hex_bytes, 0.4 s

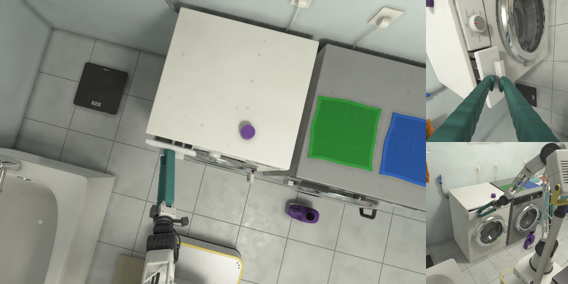R -179 1367 68, -6 68 73, -46 64 -62, 15. Camera 2171, 1 99 10, 100 -1 0

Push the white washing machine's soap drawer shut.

7F473C8C984C7E480AEB6
